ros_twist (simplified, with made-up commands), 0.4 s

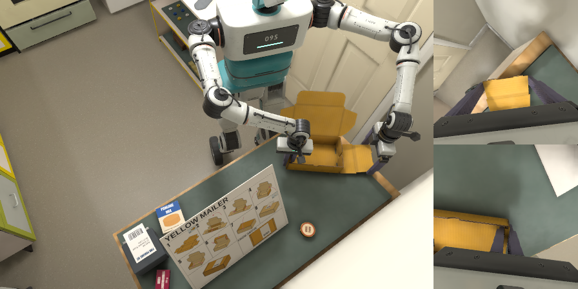R 481 9 828, 0 0 -100, -34 -94 0, 9. L 548 329 848, 1 0 -100, 94 -33 1, 124. Base. Camera 944 -375 1961, -48 9 -87, 24 97 -3

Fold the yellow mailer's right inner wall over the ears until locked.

right_twist: {linear: {x: 0.000, y: 0.000, z: 0.000}, angular: {x: 0.00, y: 0.00, z: 0.00}}
right_gripper: {position: 0.008}
left_twist: {linear: {x: -0.026, y: -0.073, z: 0.118}, angular: {x: 0.00, y: 0.00, z: 0.00}}
left_gripper: {position: 0.121}
cmd_vel: {linear: {x: 0.000, y: 0.000}, angular: {z: 0.000}}
